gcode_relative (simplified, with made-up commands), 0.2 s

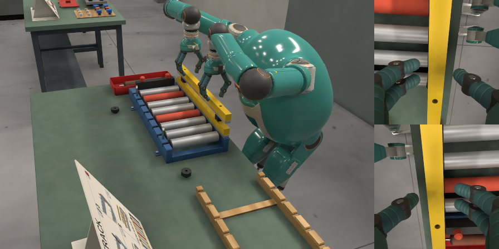R 343 -149 177, -1 0 -100, 100 -1 -1, 46, tips 0 -32 146, 12 30 147, -12 31 147. L 344 91 176, 0 1 -100, -100 1 0, 42, tips 0 30 145, 12 -29 147, -12 -29 147. Base. Camera 927 1214 796, -34 -79 -51, -93 37 3

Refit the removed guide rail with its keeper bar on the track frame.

T1 G91 G1 X-1.6 Y0.0 Z-21.9 A0.0 B0.0 C0.0 S45.9
T2 G91 G1 X0.1 Y-1.1 Z-22.5 A0.0 B0.0 C0.0 S44.9
